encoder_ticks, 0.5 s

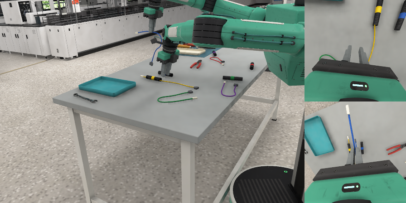R joints 110 43 -92 80 89 -100 72, 696 -339 264, 18 -14 -97, -61 -79 0, 4. L joints 99 7 -101 83 -88 69 37, 625 -111 81, 19 -18 -96, -65 -76 2, 24. Torso joints 594. Base. Camera 594 1148 466, 8 -92 -39, -100 -6 -6
3296,2542,1005,2955,3059,908,2870,4,3177,2125,903,2995,1042,2828,2469,24,594,0,0,2048

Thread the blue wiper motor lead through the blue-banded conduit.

3310,2691,1020,3216,3111,871,3005,0,3176,2125,903,2994,1042,2828,2469,24,594,0,0,2048
